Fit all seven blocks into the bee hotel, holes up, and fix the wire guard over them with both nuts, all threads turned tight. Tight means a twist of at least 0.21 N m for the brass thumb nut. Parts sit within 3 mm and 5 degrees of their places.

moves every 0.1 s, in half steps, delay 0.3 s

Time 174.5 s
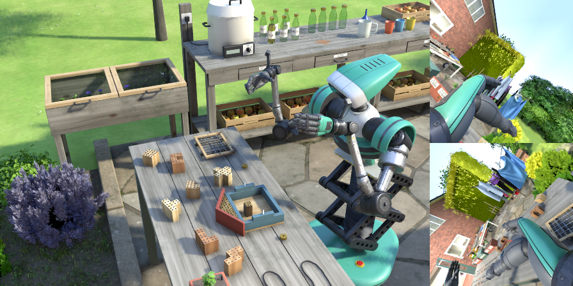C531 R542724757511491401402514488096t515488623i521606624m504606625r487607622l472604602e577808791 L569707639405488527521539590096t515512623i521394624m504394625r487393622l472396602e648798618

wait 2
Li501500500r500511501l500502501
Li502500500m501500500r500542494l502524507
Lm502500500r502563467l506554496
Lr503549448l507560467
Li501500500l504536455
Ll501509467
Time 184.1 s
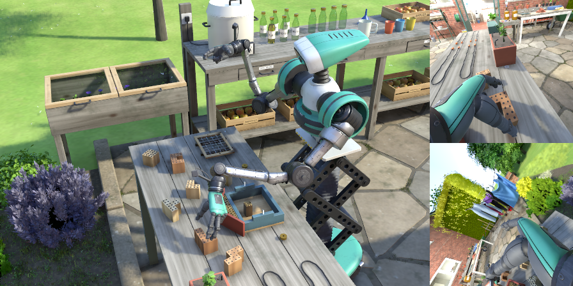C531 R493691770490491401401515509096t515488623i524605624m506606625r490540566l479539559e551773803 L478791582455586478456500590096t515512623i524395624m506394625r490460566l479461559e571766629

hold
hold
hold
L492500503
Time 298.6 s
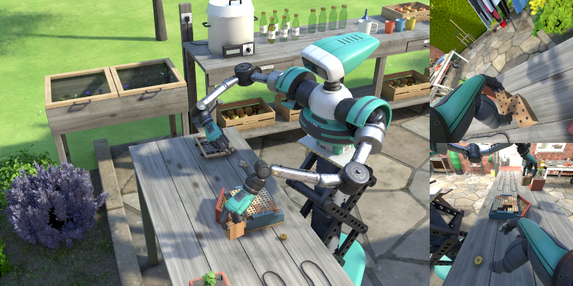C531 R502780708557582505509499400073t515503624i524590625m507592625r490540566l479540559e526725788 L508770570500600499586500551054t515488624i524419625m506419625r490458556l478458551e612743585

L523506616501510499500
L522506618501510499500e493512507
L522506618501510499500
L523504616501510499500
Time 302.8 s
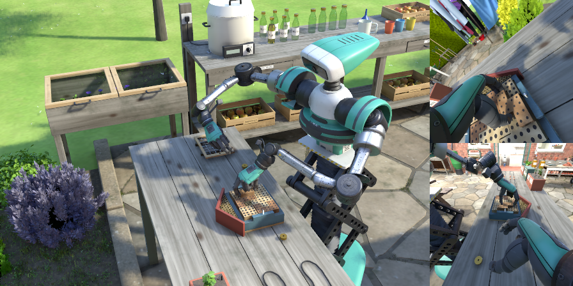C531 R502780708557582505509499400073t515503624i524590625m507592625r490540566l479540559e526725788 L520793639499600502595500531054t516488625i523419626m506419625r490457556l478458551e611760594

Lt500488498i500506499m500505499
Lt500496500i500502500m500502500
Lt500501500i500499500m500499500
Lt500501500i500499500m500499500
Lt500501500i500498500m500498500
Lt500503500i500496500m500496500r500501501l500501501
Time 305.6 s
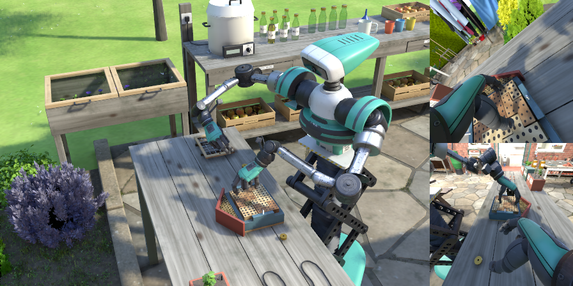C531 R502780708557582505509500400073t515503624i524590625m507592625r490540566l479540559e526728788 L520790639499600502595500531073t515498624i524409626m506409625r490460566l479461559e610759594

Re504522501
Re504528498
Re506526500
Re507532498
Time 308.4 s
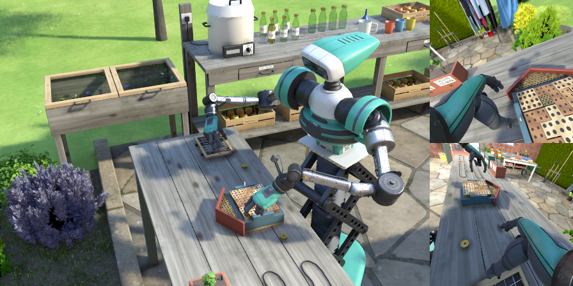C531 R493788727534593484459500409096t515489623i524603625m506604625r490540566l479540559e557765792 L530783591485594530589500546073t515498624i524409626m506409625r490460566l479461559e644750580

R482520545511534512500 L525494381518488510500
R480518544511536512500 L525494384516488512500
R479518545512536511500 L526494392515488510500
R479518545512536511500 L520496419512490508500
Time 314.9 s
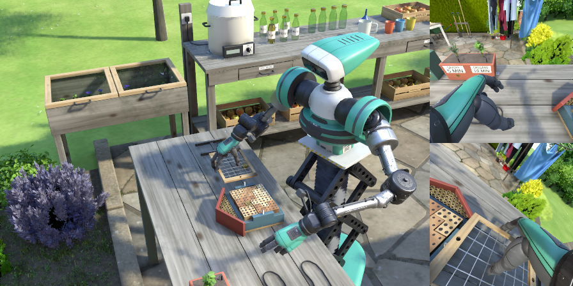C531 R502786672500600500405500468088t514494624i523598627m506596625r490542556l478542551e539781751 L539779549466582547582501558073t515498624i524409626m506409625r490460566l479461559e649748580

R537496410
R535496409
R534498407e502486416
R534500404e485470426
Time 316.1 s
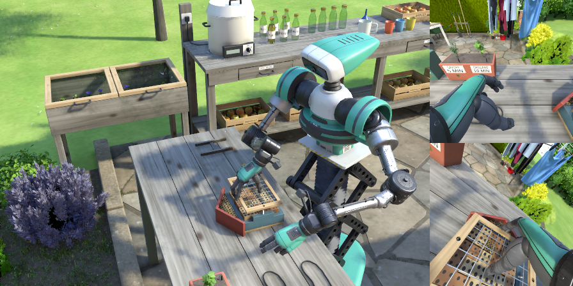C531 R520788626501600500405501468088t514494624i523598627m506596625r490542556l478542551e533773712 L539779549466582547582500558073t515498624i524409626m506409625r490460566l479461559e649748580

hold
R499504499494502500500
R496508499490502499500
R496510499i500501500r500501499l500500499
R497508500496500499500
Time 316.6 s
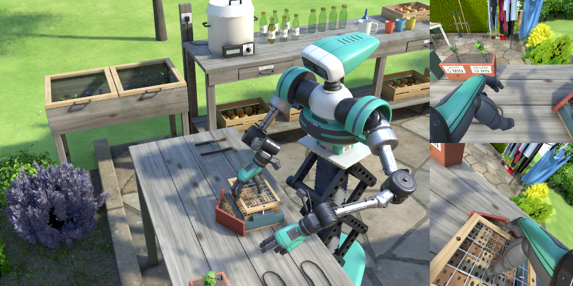C531 R520788626501600499405501468088t514494624i523598627m506596625r490542556l478542551e533773713 L539779549466582547582501558073t515498624i524409626m506409625r490460566l479461559e649748580

R500510500
R500512500
R500512500
R500510500
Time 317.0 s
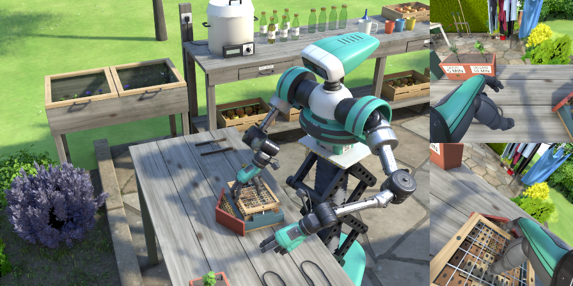C531 R519790626502600494405500469088t515495625i523599626m506596625r490543556l478542551e534774715 L539779549466582547582501558073t515498624i524409626m506409625r490460566l479461559e649748580

R500506500
hold
hold
hold
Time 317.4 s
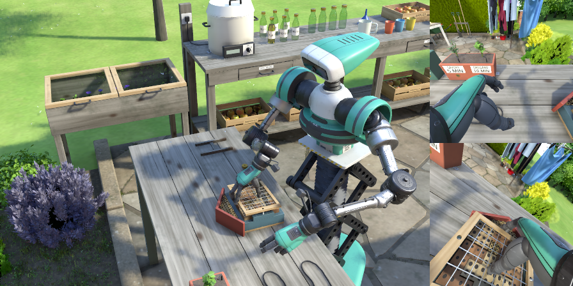C531 R519793626502600494405500469088t515495625i523599626m506596625r490543556l478542550e534775715 L539779549466582547582501558073t515498624i524409626m506409625r490460566l479461559e649748580

R500486500
R501474501
R501468501e481480491
R500470500501500501500e474474493
Re480480496
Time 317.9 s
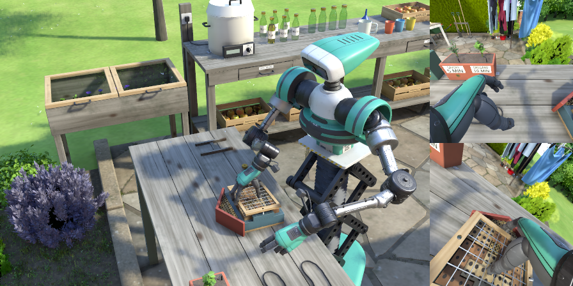C531 R519791626502600494405500469088t515495625i523599626m506596625r490543556l478542550e534775715 L539779549466582547582501558073t515498624i524409626m506409625r490460566l479461559e649748580

R500492500
hold
hold
R503502497507500501500e491486489
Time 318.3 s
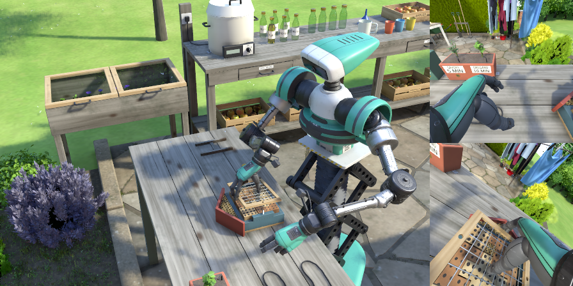C531 R519787626501600495405500469088t514495625i523600626m506596625r490543556l478542550e530771714 L539779549466582547582501558073t515498624i524409626m506409625r490460566l479461559e649748580

R504506496516500503500e483470477
R502508494523500504500e480462472
R502508494521500503500e483462471
R503510497513500503500e488474484
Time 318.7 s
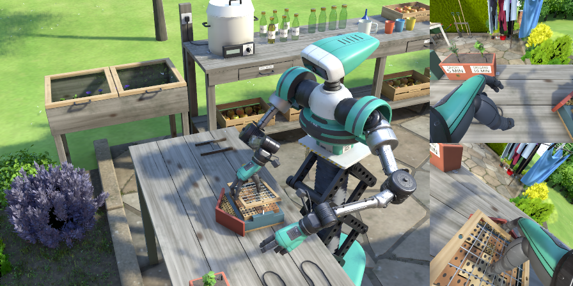C531 R519787626501600498405500469088t514495625i523600626m506597625r490543556l478542550e528768712 L539779549466582547582501558073t515498624i524409626m506409625r490460566l479461559e649748580

R500510500e490484496
R499514501t501504500i500498500m500498500e492492503
R499514501t500493498i500503499m500498500r500497510l501497509e493494505
R500512500t500495498i500501499m500495500e496496504
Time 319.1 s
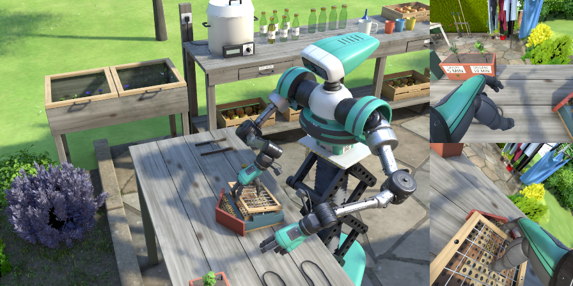C531 R520789625498599510405501469076t515503626i523599627m506590625r490543556l478542550e525762708 L539779549466582547582501558073t515498624i524409626m506409625r490460566l479461559e649748580

Rt500491499i500499499m500495500
R500498500500500500500m500499500r500500503
R501498501i500497499m500501500
Ri500496500
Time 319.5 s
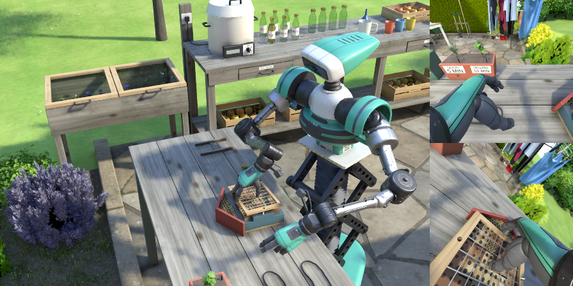C531 R519791625498600510405501469077t514502625i523599626m506588625r490540565l479538559e524761709 L539779549466582547582501558073t515498624i524409626m506409625r490460566l479461559e649748580

Rt501498499i500495500
Ri500495500
R500500500t500499500i500495500
Ri501495500
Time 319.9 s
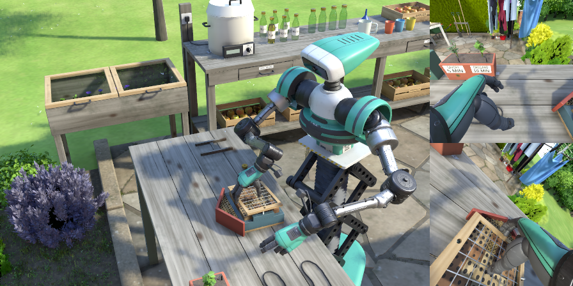C531 R519791625498600510405501469081t515495625i523594625m506588625r490540566l479539559e524761709 L539779549466582547582501558073t515498624i524409626m506409625r490460566l479461559e649748580

Rt500502500i501500500
R500494500t500507501i500499500m500498500r500500499
R501486501t500510501i499497500m500495500r500500497l501501498e491488498
R501482501t500510501i499495500m500494500l501500497e487480497
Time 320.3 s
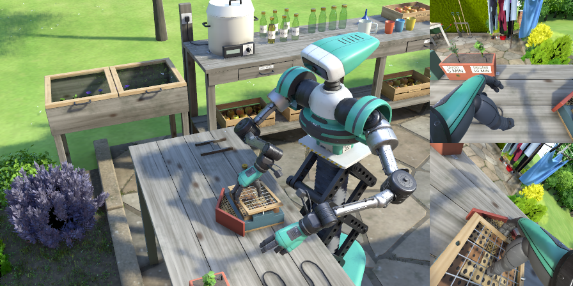C531 R519791625498600510405501469080t515493624i524589625m506588625r490540566l479539559e524761709 L539779549466582547582501558073t515498624i524409626m506409625r490460566l479461559e649748580

R499482501t500508500i500495500r500500497l501500497e487480497
R500486500t500497499r500500502l500500502e493486499
Rt500498499i501495500m500495500
Rt500500499i500495500
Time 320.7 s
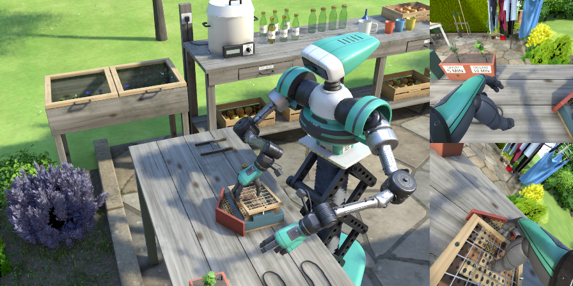C531 R520788625498600510405501469065t515504626i523585625m506583625r490540564l479539557e522758708 L539779549466582547582501558073t515498624i524409626m506409625r490460566l479461559e649748580

Ri500495500m500495500
R500500500t500504500i500495500m500495500
Rt500505500i500495500m500495500
Rt500506500i500495500m500495500
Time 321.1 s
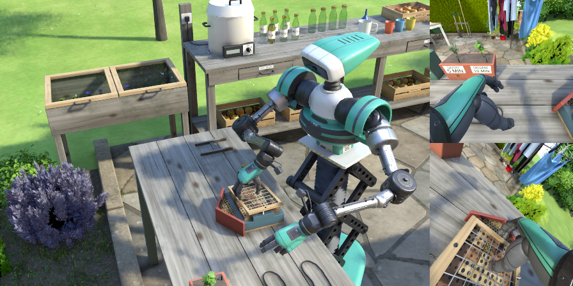C531 R520787625498600510405501469059t515505624i524579625m506578625r490540566l479539559e522757708 L539779549466582547582501558073t515498624i524409626m506409625r490460566l479461559e649748580

R497500500502502494500t500505500i500495500m500495500e496492496
R493502499505506488500t500506500i500495500m500495500e491482492
R490502499506508484500t500506500i500495500m500495500e490474491
R491502498507508483500t500506500i500495500m500495500e491470489
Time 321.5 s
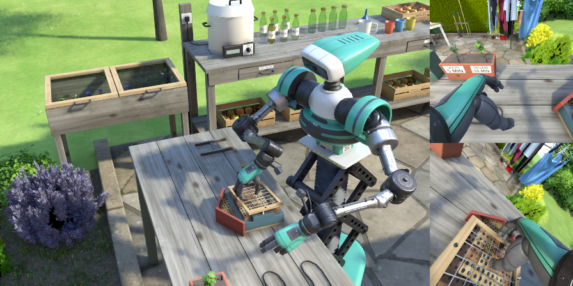C531 R520787625498600510405501469047t515510624i524573625m506572625r490540566l479539559e522757708 L539779549466582547582501558073t515498624i524409626m506409625r490460566l479461559e649748580

R493502499505506488500t500505500i500495500m500495500e491474492
R497504500t500506500i500495500m500495500
Rt500506500i500495500m500495500e494492500
R500502500500500500500t500506500i500495500m500495500
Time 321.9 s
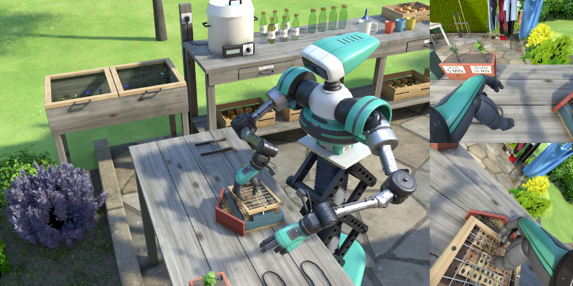C531 R518788625510598514404514475033t515517624i524567625m506565625r490540566l479539560e520751706 L539779549466582547582501558073t515498624i524409626m506409625r490460566l479461559e649748580

R500500500t500506500i500495500m500495500
Rt500506500i500495500m500495500
Rt500506500i500495500m500495500
Rt500506500i500494500m500495500
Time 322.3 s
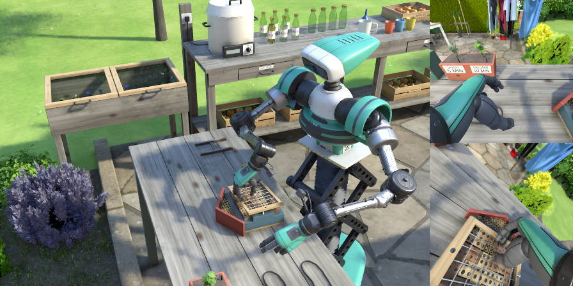C531 R518788625511598514404514475020t515524625i524560625m506559625r490540566l479539560e519750706 L539779549466582547582501558073t515498624i524409626m506409625r490460566l479461559e649748580

Rt500506500i500494500m500496500
Rt500506500
R500500500501502499500t500506500
R497500500511508494500t500506500e500482484
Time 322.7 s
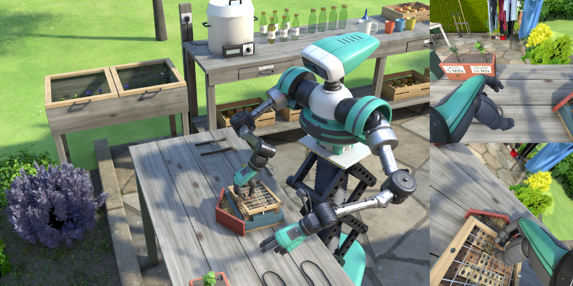C531 R518788625511598514404514475006t515532625i524554626m506552625r490540566l479539560e519750706 L539779549466582547582501558073t515498624i524409626m506409625r490460566l479461559e649748580

R494502500516510490500t500506500e501470474
R496502499511508494500t500502500m500499500
Rt500506498i499497499m500497499r500500499l500500499e497484492
Rt500509497i499495498m500496498r500500497l500500497
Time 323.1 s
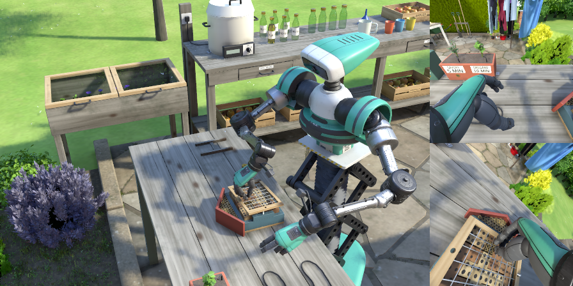C531 R518788625514597518404518479000t515539625i524550626m506551625r490540566l479539560e519747703 L539779549466582547582501558073t515498624i524409626m506409625r490460566l479461559e649748580

R499500501500500500500t500509497m500496498l501500497
Rt500503499i499499499m500499499r500500497
Rr500501497l500501498
R501498501r500501498
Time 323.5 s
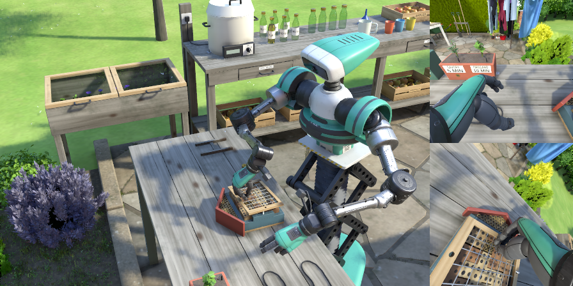C531 R517789625517596521404520482000t515542624i524549625m506550625r490540564l479539557e519745703 L539779549466582547582501558073t515498624i524409626m506409625r490460566l479461559e649748580

R499498501501502499500i500498499
R494500500509508492500e503482484
R492500501516512488500e505470473
R494498500511510491500
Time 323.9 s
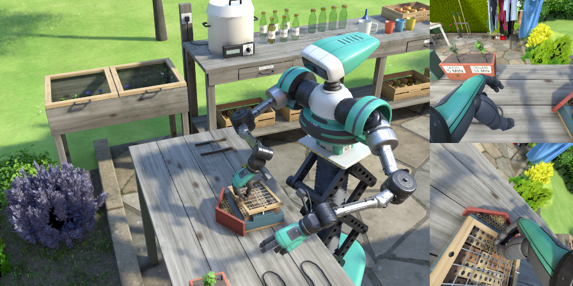C531 R517789625517596521404521482000t515541624i523551625m507550625r490541561l478540555e519745703 L539779549466582547582501558073t515498624i524409626m506409625r490460566l479461559e649748580

Re498484493
hold
R499498501
hold
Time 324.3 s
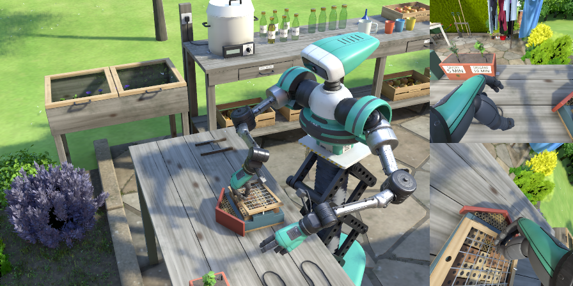C531 R517789625525593527404528490000t515541624i524550625m507550625r490541561l478540555e519741699 L539779549466582547582501558073t515498624i524409626m506409625r490460566l479461559e649748580

hold
R504492496496498502500t500502499i499499500m500499500
R508484494490494505500t499488502i503513503m501514503r500500501l501500501e491486508
R511480494488494508500t499464503i503535504m501536504r500499503l501499503e488480511
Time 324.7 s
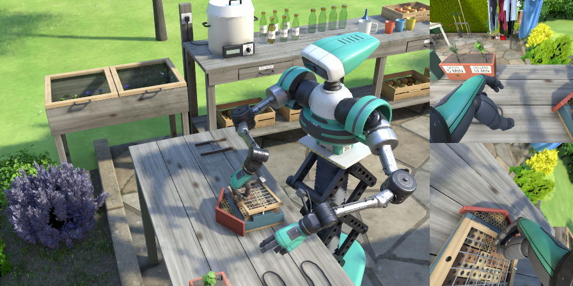C531 R516789625524593527404528490000t515541624i524550625m507550625r490541561l478540555e519740699 L539779549466582547582501558073t515498624i524409626m506409625r490460566l479461559e649748580

R511480494488494508500t500454500i501547500m500549500r500498503l500499504e488480511
R509480492488494505500t501463496i499533497m499536497r500499503e489482509
R509482492488492505500i497519496m499519496e488482511
R511488491486492507500t500492498e491484510
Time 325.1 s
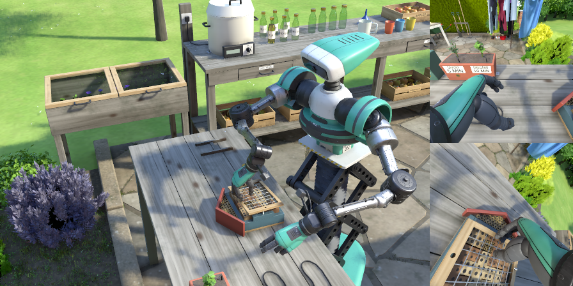C531 R518786624519596521404522485061t514509628i527585629m508585629r490540564l479539558e517737701 L539779549466582547582501558073t515498624i524409626m506409625r490460566l479461559e649748580

R509496492488494508500r500501501e494490510
R509498492488494505500e495494509
R511500494488494505500
R509498492486494507500
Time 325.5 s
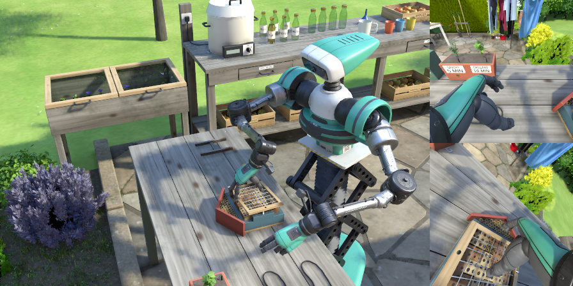C531 R520783621514598512404516478096t515489624i524604625m507604625r490540565l478539559e515734703 L539779549466582547582501558073t515498624i524409626m506409625r490460566l479461559e649748580

R509500492488492508500
R509500492489492506500
R511500491488494505500
R509498492488494505500
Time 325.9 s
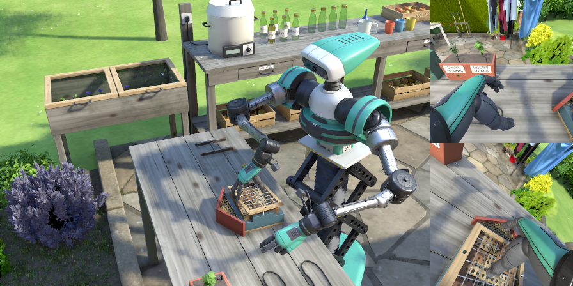C531 R522783619509600504404510472096t515490624i524604625m507604625r490540566l478539559e514734705 L539779549466582547582501558073t515498624i524409626m506409625r490460566l479461559e649748580

R509500492486494507500
R511500494486494507500
R511500494488494505500
hold
